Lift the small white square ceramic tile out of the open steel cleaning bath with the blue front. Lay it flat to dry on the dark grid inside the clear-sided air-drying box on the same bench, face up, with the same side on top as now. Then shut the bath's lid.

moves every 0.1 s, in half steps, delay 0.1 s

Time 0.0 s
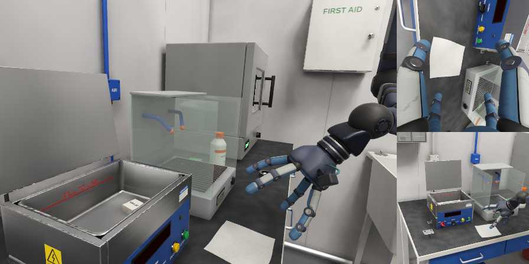C512 R543562369434575510463457582150t500414647i586500647m500586647r414500647e625495402

hold
R500498500498502499500t500504500i496500500m500496500r504500500
R497496501496504495500t500507500i493500500m500493500r507500500
R496492500493504492500t500510500i491500500m500491500r509500500
R495488502491502491500t500510500i490500500m500490500r510500500
R492486503489500490500t500508500i490500500m500490500r510500500
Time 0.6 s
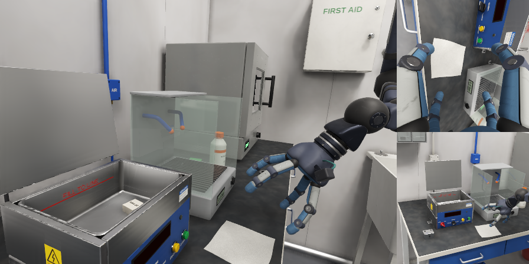C512 R542560369438578508463462585134t500425647i575500647m500575647r425500647e627495401

R490480502489498490500t500506500i489500500m500489500r511500500
R489472503490494493500t500505500i489500500m500489500r511500500
R488470505494488495500t500506500i489500500m500489500r511500500
R488472505497484496500t500507500i489500500m500489500r511500500
R487472504499484497500t500507500i489500500m500489500r511500500
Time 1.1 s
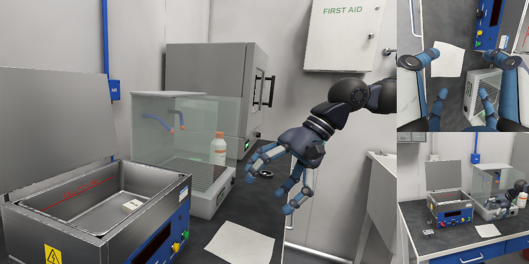C512 R539553369444583498454471584107t500435647i559500647m500559647r441500647e635495395

R487472503504484497500t500508500i489500500m500489500r511500500
R486472502505482498500t500508500i496500500m500496500r504500500
R487472503504482500500t500509500i496500500m500496500r504500500
R489472503507482499500t500508500
R482462504510478498500t500501500i493500499m500493499r507500499
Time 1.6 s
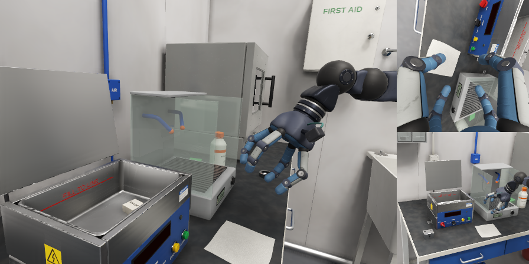C512 R536545370446584493440468574085t500448647i549500647m500549647r451500647e635495389

R475448505514476498500t500509498i482500496m500482496r518500496
R470432507517478497500t500503500i500500499m500501500r500500499
R463418506515478497500t500502500i505500501m500505501r495500501
R464424509513482496500i509500502
R474444507511486497500m500504500
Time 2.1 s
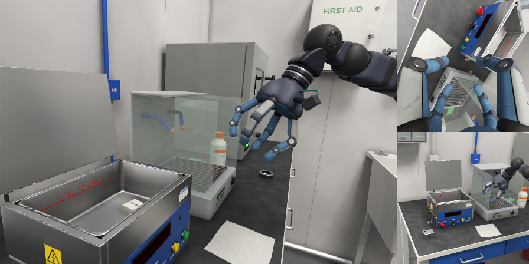C512 R528527372449586493426461554078t500452647i546500647m500546647r454500647e621498384

R485468503506492496500r498500500
R493488501
hold
hold
B500501499
B503508494
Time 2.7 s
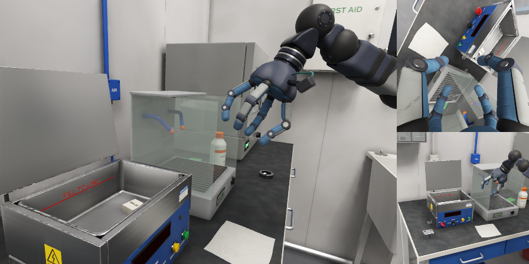C512 R526523373451587494423460551080t500452647i547500647m500548646r452500647e616498384

B507520485
B512533475
B516544467
B518552462
B520556459
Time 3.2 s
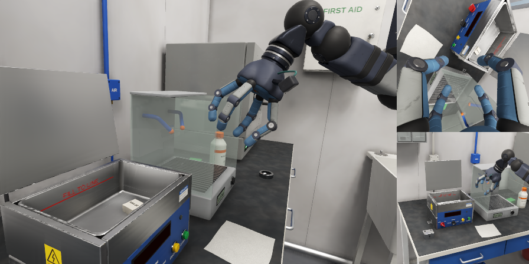C512 R513523368450587498428460557080t500452647i547500647m500548646r452500647e602498369

R500500500502500501500 B521556458
B520552460
B517546465
B513537472
B508525481
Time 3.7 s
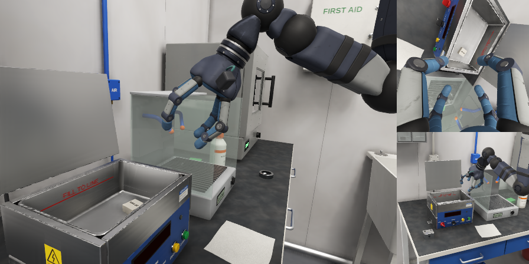C512 R492523362450587505437460566080t500452647i547500647m500548646r452500647e583498353

B504511491
hold
hold
hold
hold
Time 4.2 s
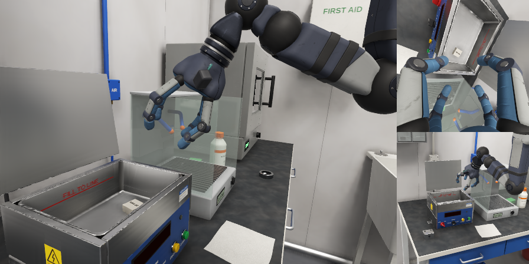C512 R487523361450587507439460568080t500452647i547500647m500548646r452500647e577498349

hold
R488510501498500495500
R477522502499500488500
R460536504498500481500
R450548506496500473500
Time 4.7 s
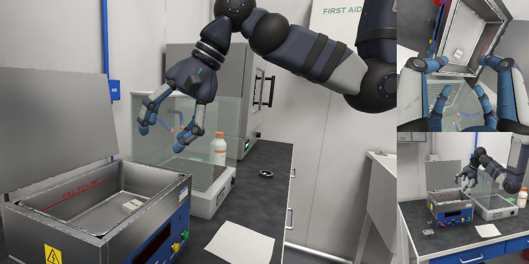C512 R484526361456589507437464568080t500452647i547500647m500548646r452500647e573498349

R439552505495500470500
R437558504494500468500
R441566506495500466500
R449574508496500469500
R469580509498500474500
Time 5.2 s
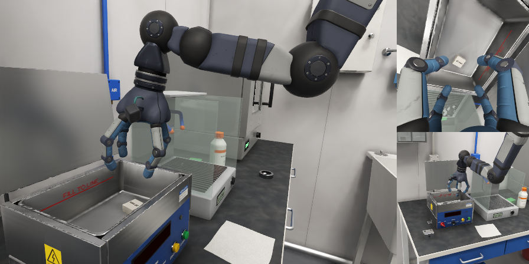C512 R467546363487599502429489570080t500452647i547500647m500548646r452500647e541491354

R483578507498500479500
R493560505497502485500e456476498
R496538503499502493500e474486489
R503526499500500496500
hold
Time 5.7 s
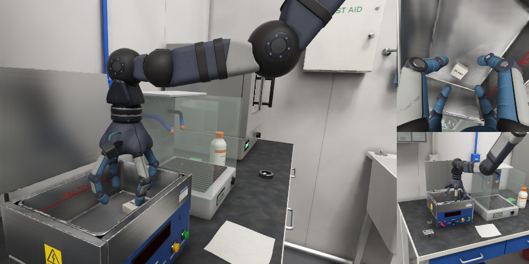C512 R465560364500600500429500570080t500452647i547500647m500548646r452500647e530485354

hold
hold
hold
R500512500
R500524500
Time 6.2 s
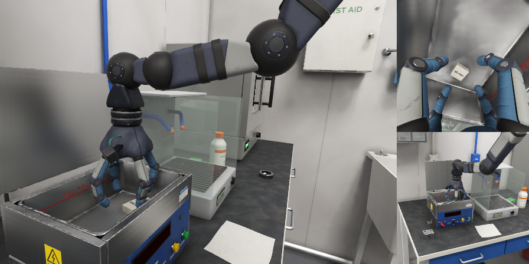C512 R465561364500600500429500570080t500452647i547500647m500548646r452500647e530485355

R500528500
R501526498
R500524500
R500520500
R500512500
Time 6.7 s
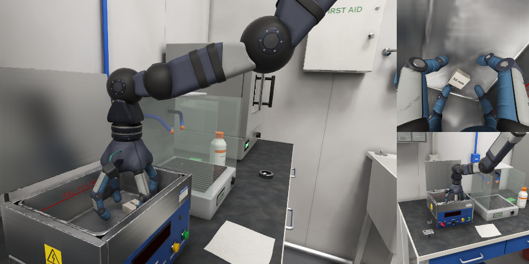C512 R465568364500600500429500570080t500452647i547500647m500548646r452500647e527483355

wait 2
R500500500t500502500i498500500m500498500r502500500
Rt500505500i495500500m500495500r505500500
Rt500505500i495500500
Rt500505500i495500500m500495500r505500500
Rt500505500i494500500m500495500r505500500
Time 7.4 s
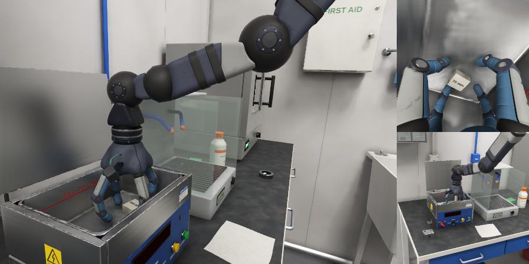C512 R465569364500600500429500570071t500457647i543500647m500544647r456500647e527483355

Rt500505500i494500500m500495500r505500500
Rt500505500i494500500m500495500r505500500
Rt500505500i494500500m500495500r505500500
Rt500505500i494500500m500495500r505500500
Rt500505500i494500500m500495500r505500500
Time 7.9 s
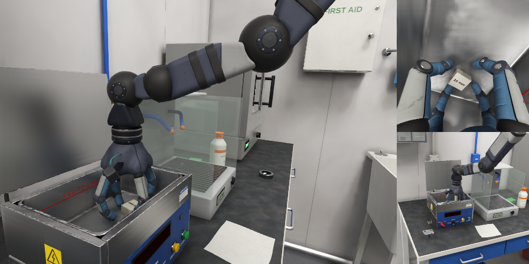C512 R465569364500600500429500570056t500465647i535500647m500537647r463500647e527483355

Rt500505500i494500500m500495500r505500500
Rt500505500i494500500m500495500r505500500
Rt500505500i494500500m500495500r506500500
Rt500505500i494500500m500495500r506500500
Rt500505500i494500500m500495500r506500500
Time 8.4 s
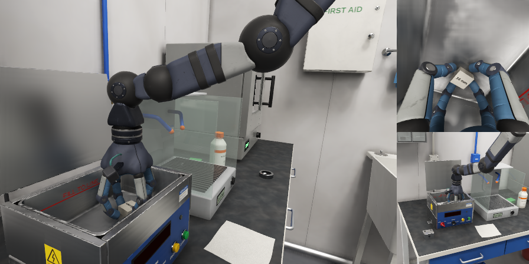C512 R465569364500600500429500570040t500473647i525500647m500529647r470500647e527483355

Rt500505500i494500500m500495500r506500500
Rt500505500i494500500m500495500r506500500
Rt500505500i499500499m500500499r501500499
Rt500503498i494500497m500495498r507500497
Rt500508496i485500493m500486494r515500493
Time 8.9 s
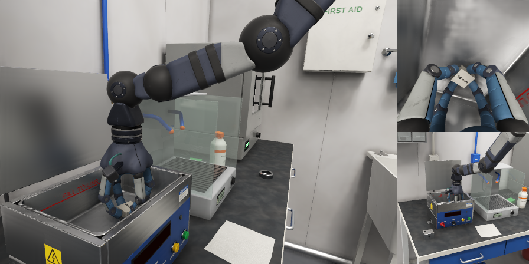C512 R465569364500600500429500570032t500478647i522500647m500527647r473500647e527483355

Rt500513493i478500489m500478490r523500490
Rt500514493i477500488m500477489r524500489
Rm500478490r523501489
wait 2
R500482500
R500464500
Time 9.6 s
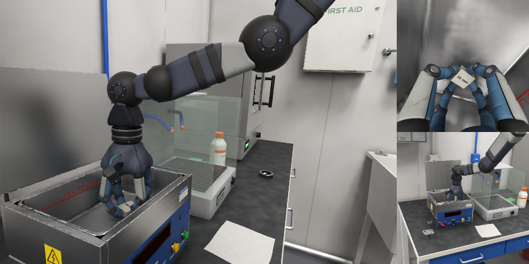C512 R465568364500600500429500570029t500479646i520500647m500525646r475500646e528484355

R500444500499500502500
R499426502500500504500
R504418506502500510500
R508420506503500515500
R508436506503500515500
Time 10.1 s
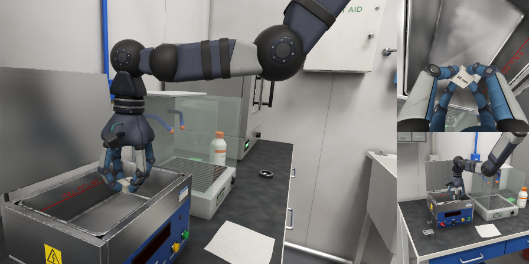C512 R465550365494600501429495570029t500479646i520500646m500525646r475500646e537489355

R504454506501500512500
R501476503501500507500
R502494501
hold
hold
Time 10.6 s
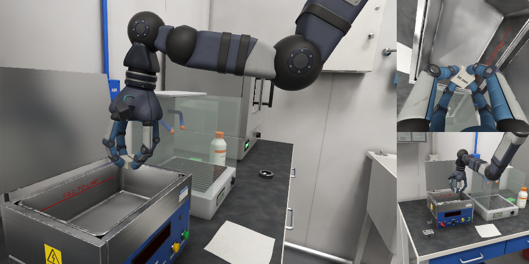C512 R466542366486599502429488570029t500479646i520500646m500525646r475500646e540491354

R503482508500504504500
R509462518502508510500
R514440530503512517500
R518422539503518524500
R522412545504520527500
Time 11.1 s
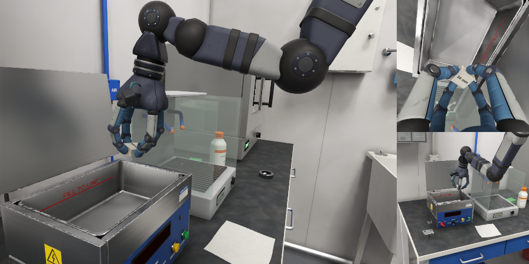C512 R467534369478598504435482573029t500479646i520500646m500525646r475500646e544492355

R524408546506520528500
R524410550506522528500
R525414556504524527500
R528422564505526525500
R533434571504530522500r523502489
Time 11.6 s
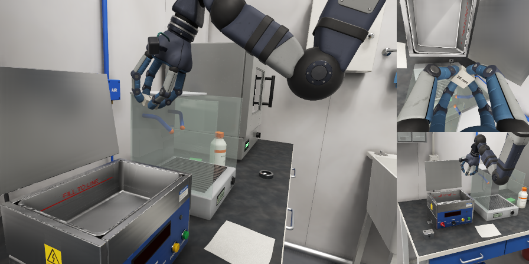C512 R474506385453587516461463584029t500479646i520500646m500525646r475500646e552495358

R539450578503532517500
R542464584500534513500
R544478590500536509500
R548490592499538506500
R552500587497538505500
